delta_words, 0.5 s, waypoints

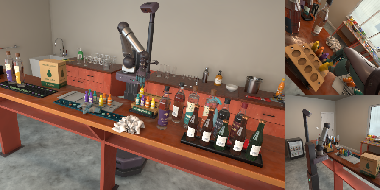R 42 479 1471, 0 100 0, -11 0 -99, 10, tips 15 35 125, 24 60 125, 6 59 125, -10 43 57, -22 41 52. Base. Camera 674, 3 35 93, 100 -9 0

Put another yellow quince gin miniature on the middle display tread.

R left 2 down 4 away 2 tipaway 0 close 10t500508498i499496499m500496498r500499500l500500500 B500501500
